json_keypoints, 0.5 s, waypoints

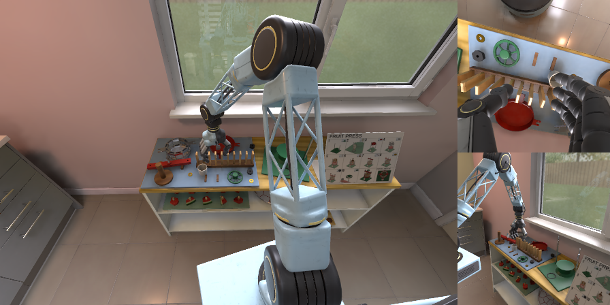R 702 54 177, -1 0 -100, 7 100 0, 79, tips 0 -53 176, 30 49 178, 0 49 178, -30 49 178. Camera 17 181 918, 66 -19 -72, -28 -96 0
{"arm": {"points": [702.3, 54.4, 297.0, 698.1, 5.0, 177.0, 705.2, 103.7, 176.9], "thumb": [0.0, -53.1, 175.9], "index": [30.3, 49.1, 177.8], "middle": [0.0, 49.1, 177.8], "ring": [-30.3, 49.1, 177.8]}}

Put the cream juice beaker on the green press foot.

{"arm": {"points": [725.1, 131.8, 241.5, 720.7, 81.3, 121.2, 729.6, 183.4, 121.7], "thumb": [0.0, -54.1, 175.9], "index": [30.3, 52.1, 177.8], "middle": [0.0, 52.1, 177.8], "ring": [-30.3, 52.1, 177.8]}}
